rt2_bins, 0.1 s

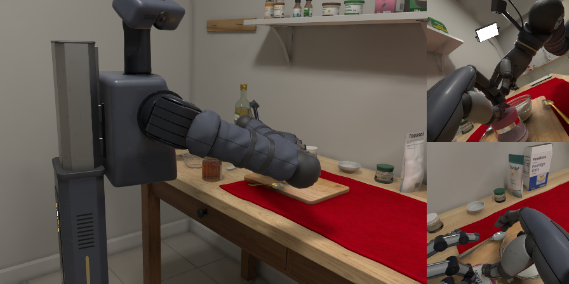R 576 52 870, 51 50 -70, 78 -60 14, 70, tips 15 4 124, 24 89 125, 6 90 125, -10 40 66, -21 39 60. L 529 109 862, 12 -85 -51, -21 48 -85, 0, tips 12 -38 123, 20 -49 123, 5 -50 123, -13 -110 121, -30 -107 101. Base. Camera -241 -1083 1230, 42 88 -23, 91 -43 2

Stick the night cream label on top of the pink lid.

0 128 129 126 128 128 128 68 128 128 128 128 128 128 128 128 128 128 128 128 128 128 128 128 128 128 128 128 128 255 128 128 128 128 128 128 128 128 128 128 128 128 128 128 128 128 128 128
